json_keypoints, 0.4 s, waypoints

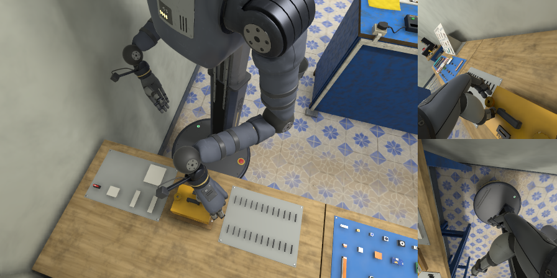R 175 -112 71, 9 92 -37, -8 -36 -93, 96, tips 15 -12 123, 21 106 124, 4 106 125, -13 107 122, -28 104 102. L 342 309 102, 0 0 -100, -11 -99 0, 28, tips 15 -25 124, 23 -68 125, 6 -68 125, -10 -39 65, -21 -39 59. Base. Camera 424 392 847, -31 -30 -90, -68 73 -1
{"right": {"points": [163.6, -223.1, 115.3, 179.5, -91.1, 124.7, 169.7, -133.3, 17.0], "thumb": [14.9, -12.0, 123.1], "index": [21.1, 105.7, 124.2], "middle": [3.9, 106.3, 125.3], "ring": [-12.5, 106.7, 121.6], "little": [-28.1, 104.4, 102.2]}, "left": {"points": [341.9, 308.9, 221.8, 339.6, 285.3, 101.8, 344.7, 333.0, 101.9], "thumb": [15.2, -25.3, 124.2], "index": [23.3, -68.1, 125.1], "middle": [5.9, -68.2, 124.7], "ring": [-10.2, -39.4, 65.0], "little": [-21.4, -38.5, 58.7]}, "base": [0.0, 0.0, 0.000]}

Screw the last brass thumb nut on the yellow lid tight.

{"right": {"points": [163.5, -223.3, 115.2, 179.4, -91.3, 124.7, 169.7, -133.4, 17.0]}, "left": {"points": [341.6, 309.2, 221.8, 340.4, 298.4, 101.8, 343.2, 320.6, 101.9], "thumb": [16.2, -36.1, 122.5], "index": [23.5, -61.9, 124.4], "middle": [5.9, -63.1, 123.9], "ring": [-10.0, -40.4, 65.8], "little": [-21.5, -39.6, 59.0]}, "base": [0.0, 0.1, 0.000]}
